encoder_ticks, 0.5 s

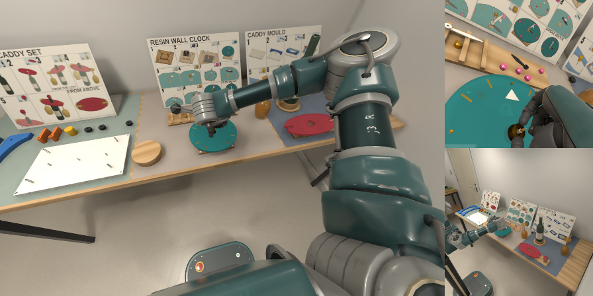R joints 108 32 -119 112 -120 78 -68, 549 -86 42, 0 0 -100, 90 -44 0, 7, tips 17 31 106, 18 63 107, 6 43 73, -10 41 64, -21 39 58. Torso joints 580. Base. Head -14 53. Camera 125 -20 494, 59 -14 -80, -24 -97 0
3274,2409,693,3317,685,2933,1275,7,17,31,106,18,63,107,6,43,73,-10,41,64,-21,39,58,580,0,0,2048,1892,2648

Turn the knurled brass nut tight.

3220,2228,728,3024,1032,3227,1787,0,18,35,105,18,59,106,6,43,71,-10,41,62,-21,39,57,580,0,0,2048,1893,2648
